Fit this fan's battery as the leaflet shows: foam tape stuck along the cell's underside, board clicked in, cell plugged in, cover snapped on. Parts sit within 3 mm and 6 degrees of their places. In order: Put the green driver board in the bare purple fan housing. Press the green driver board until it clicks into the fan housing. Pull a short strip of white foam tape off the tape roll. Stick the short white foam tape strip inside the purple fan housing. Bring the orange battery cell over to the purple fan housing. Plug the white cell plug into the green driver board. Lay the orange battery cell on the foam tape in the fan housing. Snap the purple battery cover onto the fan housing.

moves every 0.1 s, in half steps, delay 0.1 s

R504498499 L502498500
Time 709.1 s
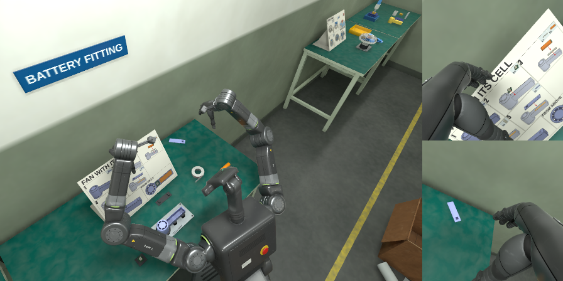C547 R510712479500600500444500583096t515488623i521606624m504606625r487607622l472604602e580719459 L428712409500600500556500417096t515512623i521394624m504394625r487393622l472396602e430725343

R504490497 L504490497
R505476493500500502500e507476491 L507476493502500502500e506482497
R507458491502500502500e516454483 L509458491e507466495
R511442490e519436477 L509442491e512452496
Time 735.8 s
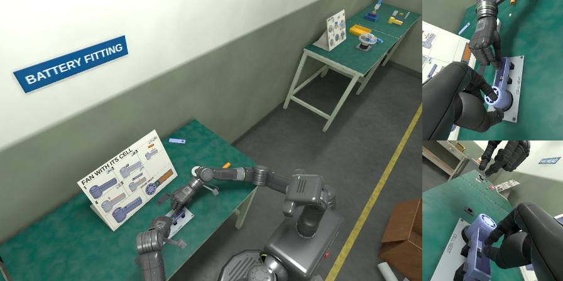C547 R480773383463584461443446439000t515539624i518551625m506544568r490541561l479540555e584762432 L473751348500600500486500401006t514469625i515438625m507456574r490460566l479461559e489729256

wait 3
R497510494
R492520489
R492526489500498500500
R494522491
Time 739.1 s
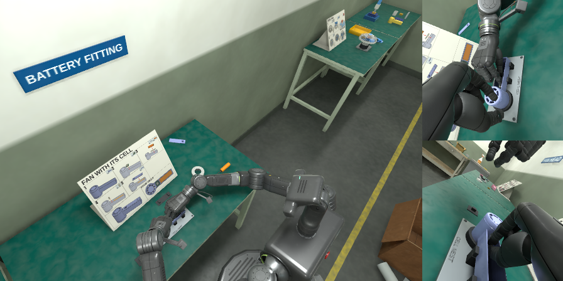C547 R473779375463583460443445439000t513539624i518548624m506544568r490541561l479540555e578761426 L473751348500600500486500401006t514469625i515438625m507456574r490460566l479461559e489729256

Rm500500501r500500501l500500501
hold
hold
Li500499500
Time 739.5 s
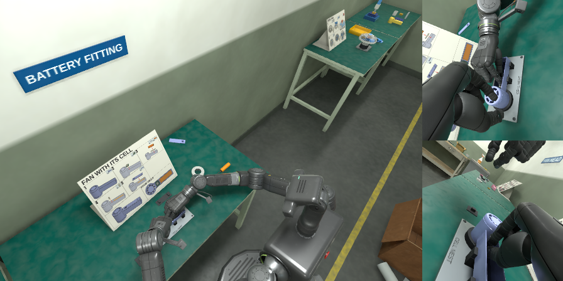C547 R473779375462583460443445439000t513539625i518547624m506544569r490541562l479540556e578761426 L473751348500600500486500401006t514469625i515438625m507456574r490460566l479461559e489729256

Rr500500499 Lt500506501i499492502
Lt500519502i499478502
Lt500534501i499465500
Lt500537497i500465496
Lt501527496i501477496
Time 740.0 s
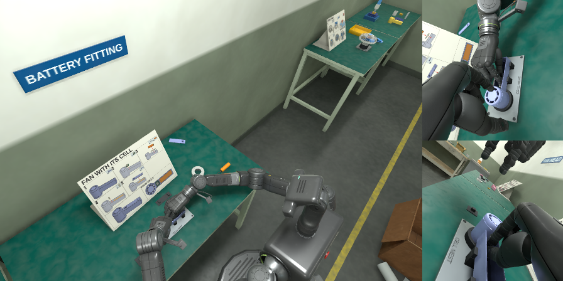C547 R473779375462583460443445439000t513539625i518547624m506544569r490541561l479540556e578761426 L473751348500600500486500401054t514499626i514404626m507456574r490460566l479461559e489729256

hold
Rt503508497i501493497
Ri501494497 Lt500501500
hold
Rt503507498i500499499r500500501
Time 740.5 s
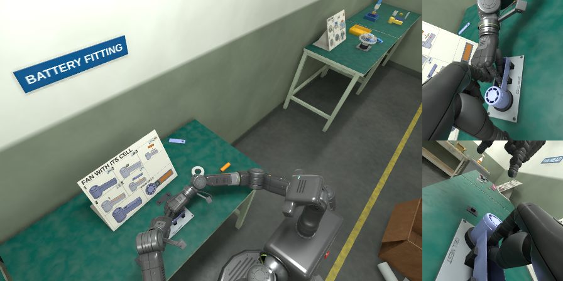C547 R473779375462583460443445439000t513538624i518547624m506544569r490541561l479540556e578761426 L473751348500600500486500401072t515512623i515395624m507456574r490460566l479461559e489729256

R505496503i500498499m500500501 Lt500497501i500503501
R507480507502500498500t503502499i499503501m500500502r500500502l500499501 Lt500491501i500509501
R512462514t502494500i498513502m500500504r500499503l500499503 Lt500487501i500512501
R520444525505500495500t502489500i497521502m500500504r500499503 Lt500489501i500512499
R529442540511500490500i498517500m500500503r500499503 Lt500491498i500511491
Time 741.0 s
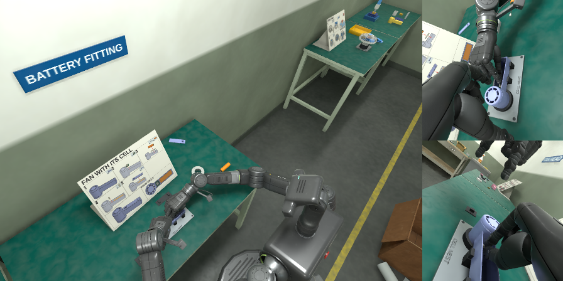C547 R474775377464584461442446438000t514536624i517552626m506544572r490541564l478539558e579757430 L473751348500600500486500401055t515502624i515406625m507456574r490460566l479461559e489729256

R536442561516500485500l501500501 Lt500490492i500513484
R543456576518500483500t500497500e518436548 L506500509500496500500t500488484i501511484
R543474592518500485500 L515508546500484500500t500490484i501510490
R542494601514500488500 L529516582500472500500t501491489i502510497
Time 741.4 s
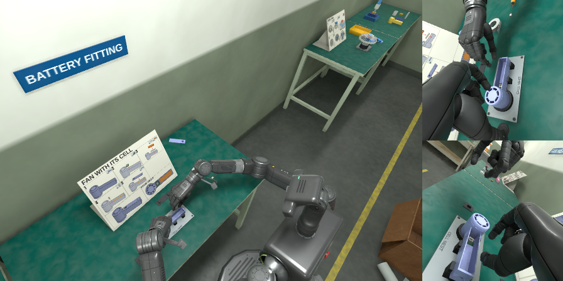C547 R482765390472591471437460433013t515527624i515566625m506544574r490540566l479539559e583746440 L473751349500600500488500401033t516488614i516422609m507456574r490460566l479461559e488730258

R542506609512500488500 L535520604500466500500t501489496i501511500
R541508607510500488500 L535518606500464502500t501490498i501511500
R543506603512500488500 L535518604500464502500t501489500i500505500
R543508603512500488500e524476524 L535518604500462502500t501493500i500504500
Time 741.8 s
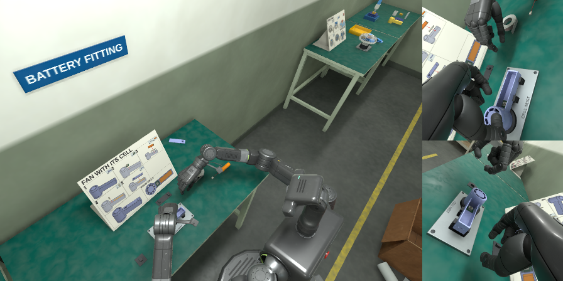C547 R490767413480596479434471430014t515527624i515566625m506544574r490540566l479539559e590743446 L480756370501600499512499401015t517476606i517435608m507456574r490460566l479461559e481735276

R541508603512500488500 L535518602500462502500t501495500
R541508603512500488500 L535520602502464502500t500504499i501502499
R541508603513500490500 L535520604502464502500t500502498i501504498m500500499r500500498l500500499e496508616
R541508603513500490500 L535520604500464500500t500498500i500500499m500500501r499500500l500500501
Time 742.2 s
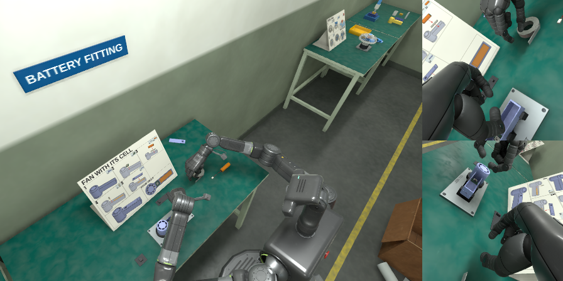C547 R499769434488598487432482428014t515527624i515566625m506544574r490540566l479539559e594738450 L486760391500600500537500407010t517472606i518438608m507456574r490460566l479461559e478739300

R540512601512500488500 L537518603500464502500t500499500i500501500m499500500l501500500
R537520591510500488500 L537520603500464502500t500497500i500502500m500500499r500500499l501500499
R526534559507500493500 L535520604500462502500t500499500i500499501m500500501r500500501l501500500
R514544526 L532520600500462500500t500498500i500501500m500501500r501500500
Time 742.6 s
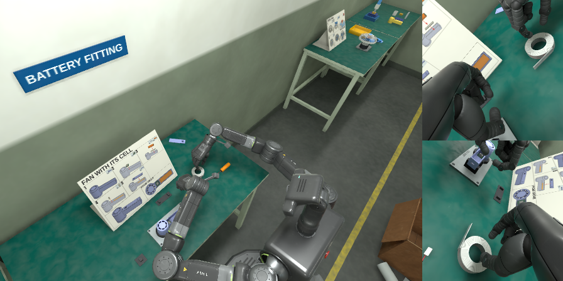C547 R506773455495600494431493428014t515527624i515566625m506544574r490540566l479539559e594736450 L493765413500600500560500420007t517470606i518440607m506456573r490460565l479461559e483740326

R505532507 L531522594500464500500i499498501m500500501r500500501l500500501
L530526584500466502500e552498597
L522538561500476502500
L512550539502488502500i500499500
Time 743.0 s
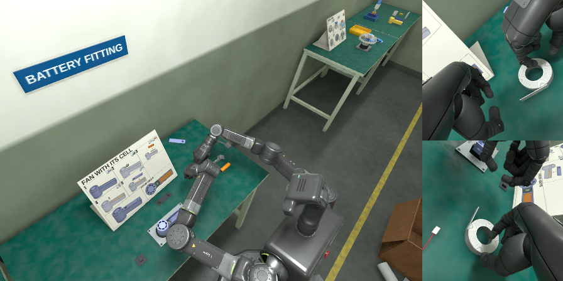C547 R507778457496600495431493428014t515527624i515566625m506544574r490540566l479539559e594738450 L499770432500600499578499437006t517469606i518438608m506457574r490460566l479461560e493740345

L505562515
L500562502
L499538496
hold
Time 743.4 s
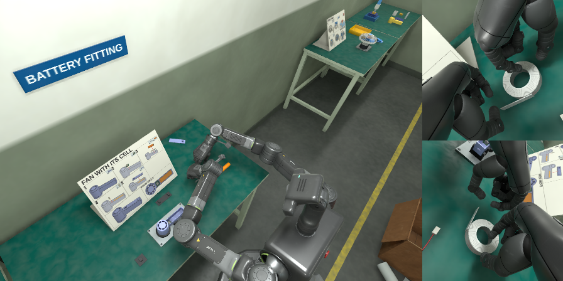C547 R507778457496600495431494428014t515527624i515566625m506544574r490540566l479539559e594738450 L500782436500600500579500439007t517469606i518437608m506456574r490460566l479461560e495746346

hold
hold
hold
R501498496 L499498496
R501498494 L497498496
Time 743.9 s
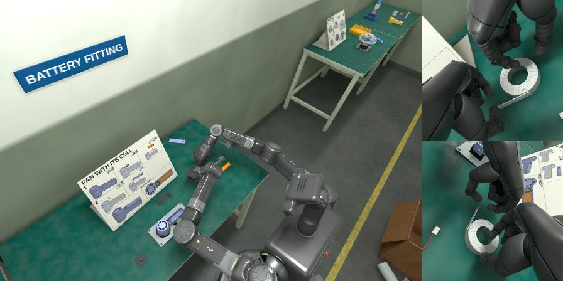C547 R507778457496600495431493428014t515527624i515566625m506544574r490540566l479539559e594738450 L500783436500600500579500439007t517469606i518437608m506456574r490460566l479461560e495746345

hold
hold
R502500498 L502500498
R502510498 L502510498
R501520496500498502500 L500522500
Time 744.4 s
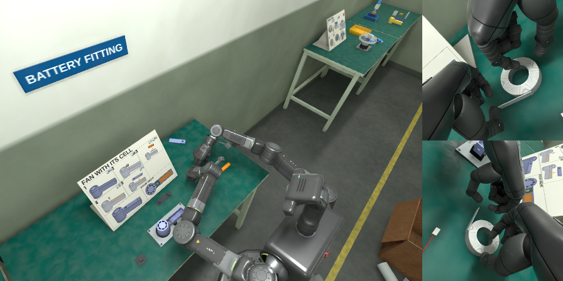C547 R507779456496600495431494428014t515527624i515566625m506544574r490540566l479539559e594738450 L500783435500600500579500439007t517469606i518437608m506456574r490460566l479461560e495747345

R501522496 L498526500
R499518496e498504498 L500522500500498500500
R500516498 L500516498
R502514498 L502514498e500502500
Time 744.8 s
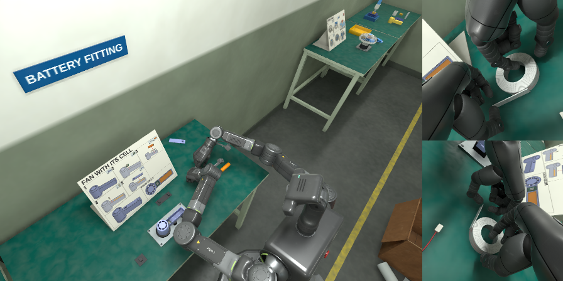C547 R507784456495600495432493427014t515527624i515566625m506544574r490540566l479539559e594740450 L500788436500600500580500440007t517469606i518437608m506456574r490460566l479461560e495749345

R502512498 L500514498
R502510498 L500510498
L500506498
hold
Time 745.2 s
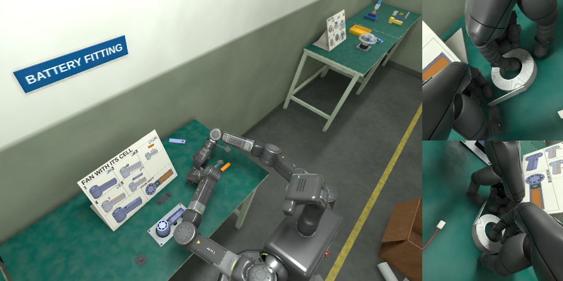C547 R507786456495600495432493427014t515527624i515566625m506544574r490540566l479539559e594741449 L500791436500600500580500440007t517469606i518437608m506456574r490460566l479461560e495750345

hold
hold
Rt500505500i500496500 Lt500495500i500505500
hold
Ri500496500 Li500505500
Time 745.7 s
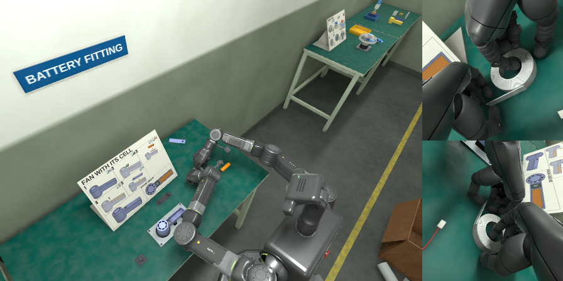C547 R507786456495600495432493427009t515530624i515564625m506544574r490540566l479539559e594741449 L500791436500600500580500440002t517465606i518441608m506456574r490460566l479461560e495750345

Rt500504500i500496500 Li501505500
Rt500504500i500496500 Li501505500
Ri500498500 Lt500499501i501505500
Rt500502499i500497499 Lt500498500i500504499
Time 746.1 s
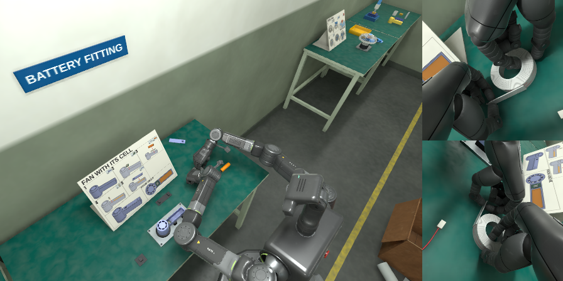C547 R507786456495600495432493427006t515532625i515562626m506544574r490540566l479539559e594741449 L500791436500600500580500440000t517463606i519446608m506456574r490460566l479461560e495750345

Rt501507498i501492498m500500498r500501498l500500498 Lt500497500
Rt501510496i502489496m500500497r500500497 Lt500496500
Rt501510497m500500497l501500497 Lt500500499
Rt501511497i502489497m500500497r500500497 Lt501498498i501503498m500500499r500500499l500500499
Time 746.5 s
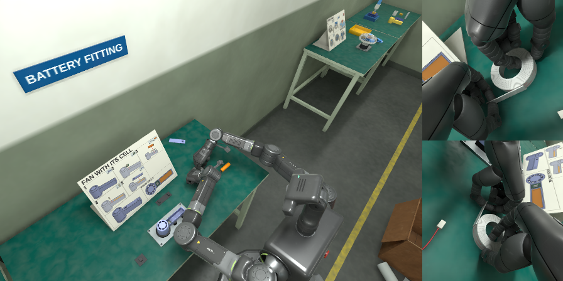C547 R507786456495600495432493427004t515533624i516560625m506544571r490540563l479539557e594741449 L500791436500600500580500440000t517461607i519447608m506456574r490460566l479461560e495750345

Rm500500497r500500497l501501498 Lt501496497i501506497m500500497r500500497l500500497
Rm500500497r500500497l500500498 Lt501494497l501500497
Rm500500497r500500497l500500498 Lm500500497r500500497
Li501505497m500500497r500500497l501499498
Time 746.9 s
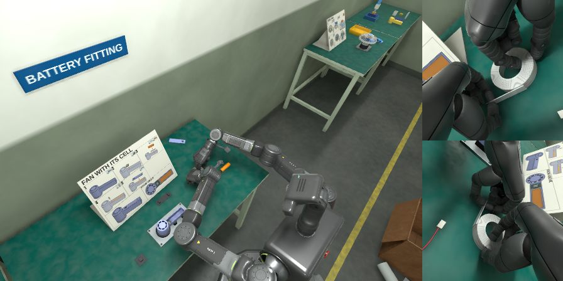C547 R507786456495600495432493427004t515533624i516560626m506544568r491540560l479539554e594741449 L500791436500600500580500440000t518462606i519449607m507456571r490460563l479461557e495750345

Ri501489496m500500497r500501497l500501498 Lm500500497l501500498
Lm500500497r500500497l500500498
Rm500500497l500501498 Lm500500497r500500497l500500498
Rm500500497r499501499 L499498494
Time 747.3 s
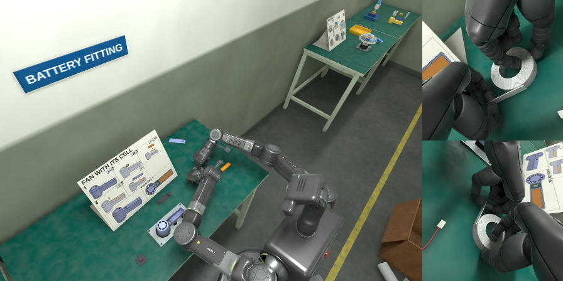C547 R507786456495600495432493427004t515533624i516560625m506544565r491541557l479540552e594741449 L500791436500600500580500440000t518462606i519449607m507456567r490460560l479460554e495750345

L498498490m500500497r500499498l500499498
L496498488
R502498498m500501500r500501499l500501499 L496496486
L495496485m500499498r500499498l500499499
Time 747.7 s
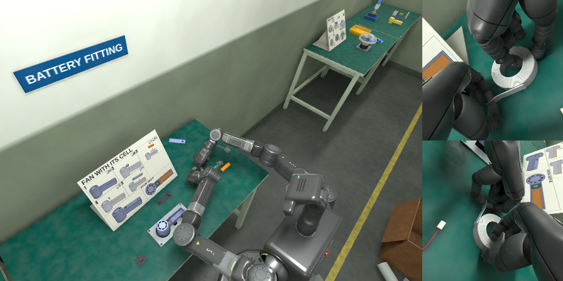C547 R507786456495600495432493427004t516534624i515561626m506544563r490542557l479541551e594741449 L499791434500600500580500440000t518461606i519449607m507456565r490459558l479459552e494750344

R502498502502500500500 L493496483
L493496481
Rt499507498r500501499 L493496479r499498499l500499499
L492496475
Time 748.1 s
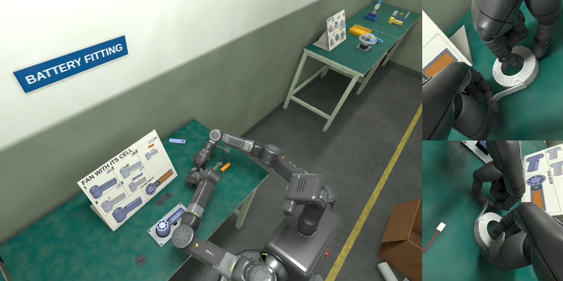C547 R507786455495600495433493426003t516537623i515564626m506545563r490542556l478542551e594741449 L499790432500600500580500440000t519461606i519448608m507455563r490458556l478458551e493750341

Rt498505498 L492494473
L493488471i501507496
R502498498t499507498i502485496 L498480472t499495498
Rt500509498i502487496 L497474466
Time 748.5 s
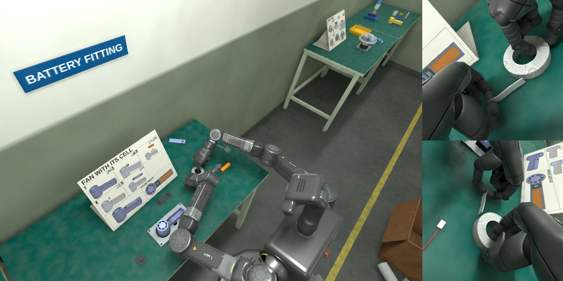C547 R507786456495600495432493427004t514534624i515561625m506545563r490543556l478542551e594741449 L497789427500600500580500440000t519461606i519448608m507455563r490457556l478458551e490750337

Rt501510497 L496468462
L496466460
L498468462
L500478474
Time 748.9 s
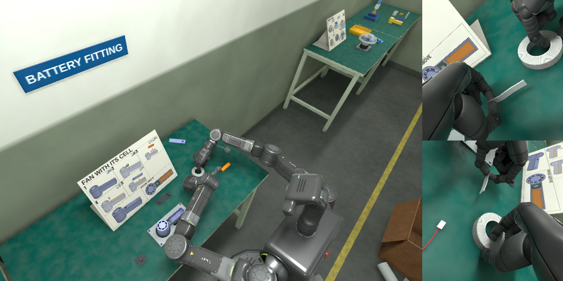C547 R507786456495600495432494427004t514534624i515560626m506545563r490543556l478542551e594741449 L496783419500600500580500440000t518461606i519449608m507455563r490457556l478458551e487748331

hold
hold
L500498500
hold
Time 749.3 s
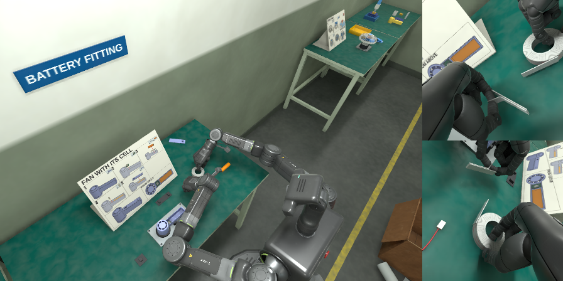C547 R507786456495600495432493427004t514534624i515561626m506545563r490543556l478542551e594741449 L496781418500600500580500440000t518461606i519449608m507455563r490457556l478458551e486748330

hold
Rt501507498i501491497 L502514500e500500498
Rt500503499i500497499 L502528500
Rt500499500i500501500 L500536498
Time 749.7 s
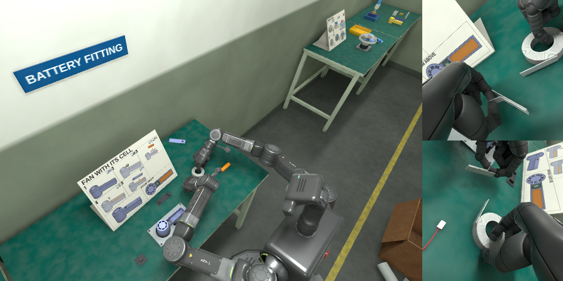C547 R507786456495600495432494427005t514533624i515561626m506545563r490543556l478542551e594741449 L496784418500600500580500440000t518461606i519449608m507455563r490457556l478458551e486748330

R502496498t500499500i500501500 L502536498
R502486498498498500500t500498500i500501500 L502524498
R502472500498496502500t500497500i500502500 L502514498
R502464498498496502500t500495500i499505500m500499502r500499501l500499501 L500508498
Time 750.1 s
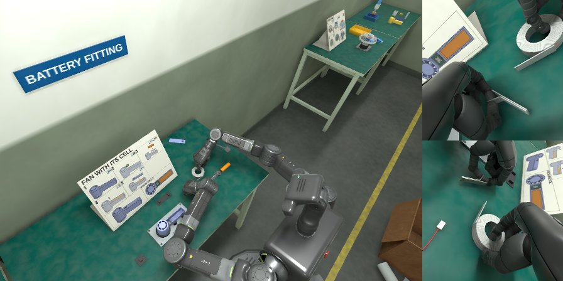C547 R507784456495600495433493426008t514531624i515563626m506545563r490543556l478542551e594740449 L496790418500600500580500440000t518461606i519449608m507455563r490457556l478458551e487751329

R502464498498496502500i500504500m500501504r500499502 L500506498
R502464498498496500500t501497500m500500505r500499505l500499504 L502504500
R502466498498496500500m500499503r500499504l500499504 L502500500
R502478498m500497505r500499507l501499506
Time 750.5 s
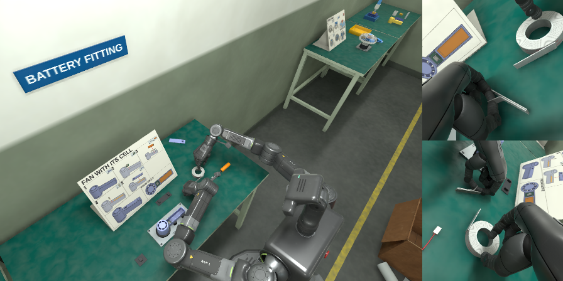C547 R507777456494600493435491424014t515527624i515567626m506545568r490541560l478540554e593737449 L496791418500600500580500440000t518461606i519449608m507455563r490457556l478458551e487752329

Rm500498504
Rm500500505r500499505l500500503
Rl500500502
Rm500500502
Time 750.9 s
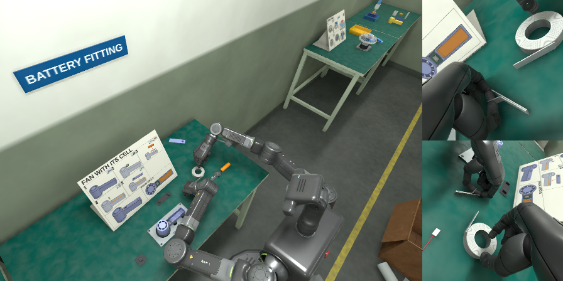C547 R507776456494600493436491424013t515527624i515567626m506543573r490540566l478540558e593737449 L496791418500600500580500440000t518461606i519449608m507455563r490457556l478458551e487752329

Rt504502501i499503500m500500502
Rt528515497i499523500m499502517r500500505l500500501
Rt547533485i501549491m497526545r498509535l499500516
Rt547551469i510565476m495578546r494552554l492522541
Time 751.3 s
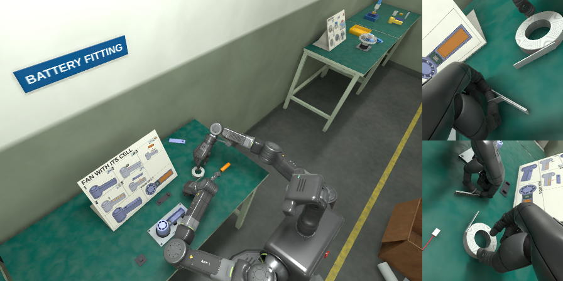C547 R507776456494600493436491424013t542539622i515590626m505545594r490539576l478539563e593737449 L496791418500600500580500440000t518461606i519449608m507455563r490457556l478458551e487752329

Rt521558457i508550474m499606510r492596531l482565537
Rt496548462i509526483r494595497l481580510
Rt490526478i505509492r498558477l487561487
Rt493507495i504501499m501508493l497521488
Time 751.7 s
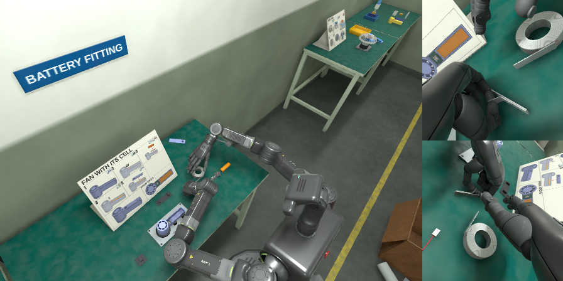C547 R507776456494600493436491424030t562600576i525640601m504650605r482640603l460615593e593737449 L496791418500600500580500440000t518461606i519449608m507455563r490457556l478458551e487752329

Rt496496507i502493506m500481514r500494504l500504496 Lt500496498i502507495
Rt492488514i502484513m500423518r503446522l503479512
Rt483484516i502479515m501393482r506402498l512437508
Rt476484512i502478514m501415445r507409457l517421476
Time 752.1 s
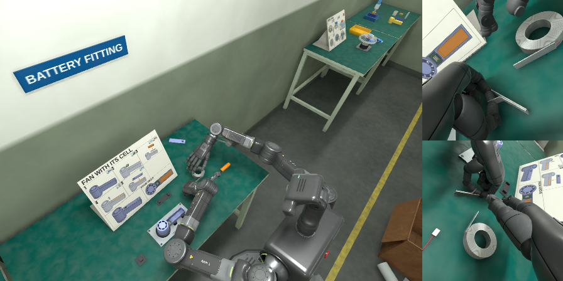C547 R507776456494600493436491424000t552590589i528626612m504577622r489589620l464594602e593737449 L496791418500600500580500440000t518461606i519449608m507455563r490457556l478458551e487752329

Rt481489505m501462446r501447442l514443453
Rt490496500i500491505m500495474r500489461l508479460
Rt496497500m500500493r501500485l503500482
Rt499497502m500501495r501501494l501501495
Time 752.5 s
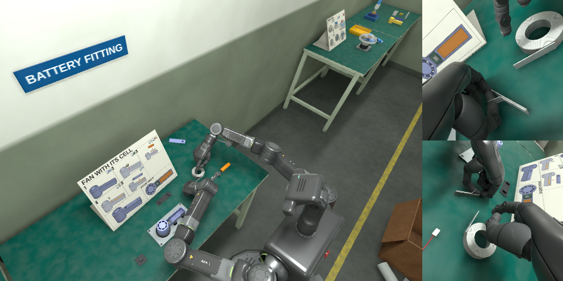C547 R507776456494600493436491424000t533581594i529610621m505539568r490538562l478537558e593737449 L496791418500600500580500440000t518461606i519449608m507455563r490457556l478458551e487752329

R499502484t499497501r500500498l500500498
R495508458r500500498l500500498
R494512440502498500500
R496514436
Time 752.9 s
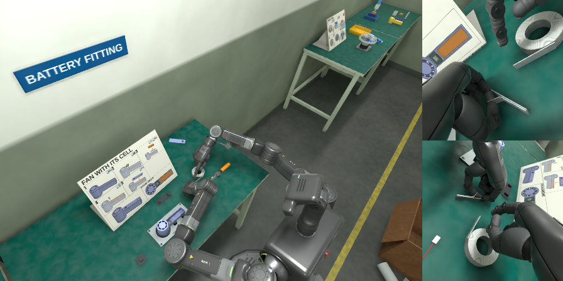C547 R506778449494600493436491424000t532578595i529610622m505540564r490538559l478537555e594740450 L496791418500600500580500440000t517461606i519449608m507455563r490457556l478458551e487752329

R495514444e508514501
R497518456e504510499
R497518468
R498518476
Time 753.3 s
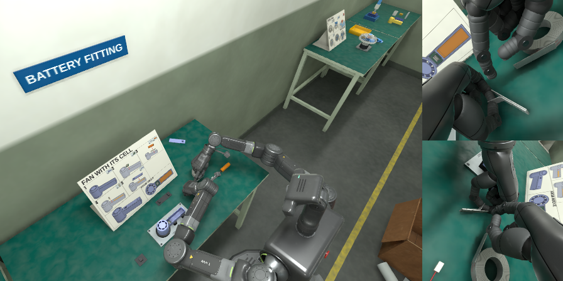C547 R505782440495600494436492423000t532578595i529610622m505540564r490538559l478537554e596742450 L496791418500600500580500440000t517461606i519449608m507455563r490457556l478458551e487752329

R499514484
R500506490
hold
hold
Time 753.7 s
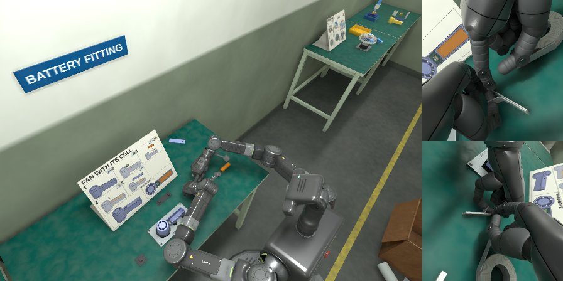C547 R505784438494600494436492423000t532578595i529610622m505540564r490538559l478537554e596744450 L496791418500600500580500440000t517461606i519449608m507455563r490457556l478458551e487752329

hold
R502502498
R502504498
R502506498
R501506496
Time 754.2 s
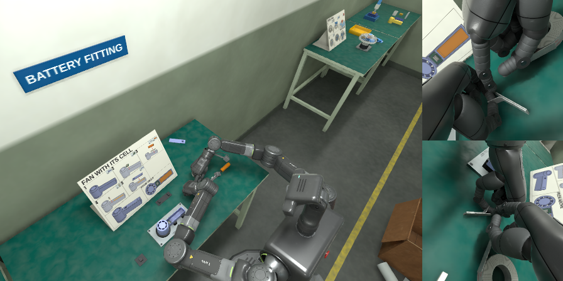C547 R505785438495600494436492423000t532578595i529610622m505540564r490538559l478537554e596744450 L496791418500600500580500440000t517461606i519449608m507455563r490457556l478458551e487752329

R501506496500502500500
R501504496
R502502498
R502502498
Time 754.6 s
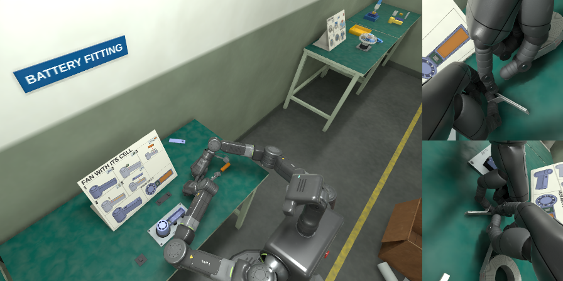C547 R505787437495600494436492424000t532578595i529610622m505540564r490538559l478537554e596745449 L496791418500600500580500440000t517461606i519449608m507455563r490457556l478458551e487752329

R502502498
R502502498
hold
hold
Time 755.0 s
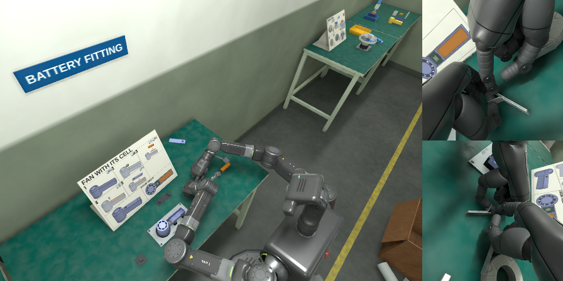C547 R505787437494600493436491424000t532578595i529610621m505540564r490538559l478537554e597745449 L496791418500600500580500440000t517461606i519449608m507455563r490457556l478458551e487752329

hold
R502502498
hold
R502502498
R502504498i500499500
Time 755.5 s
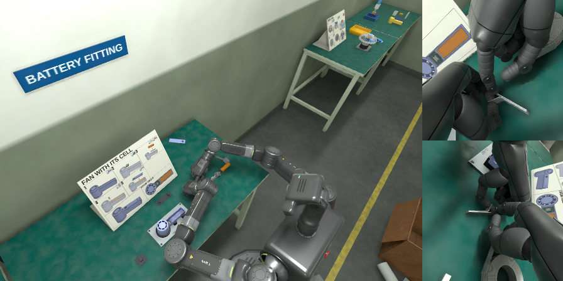C547 R505787437494600493436491424000t532578595i529610621m505540564r490538559l478537554e597746449 L496791418500600500580500440000t517461606i519449608m507455563r490457556l478458551e487752329

hold
hold
hold
L501498496
L503498491
